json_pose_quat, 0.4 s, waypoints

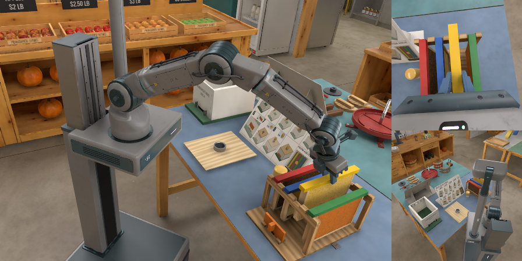R 769 81 987, 26 33 -91, 78 -63 -1, 24. Base. Camera 671 -856 1668, -32 78 -54, 91 41 5
{"arm": {"position": [0.769, 0.081, 0.987], "rotation": [0.097, -0.881, -0.422, -0.192], "gripper": 0.024}, "base": [0.000, 0.000, 0.000]}

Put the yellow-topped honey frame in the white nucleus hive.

{"arm": {"position": [0.756, 0.092, 1.091], "rotation": [0.097, -0.880, -0.422, -0.195], "gripper": 0.000}}
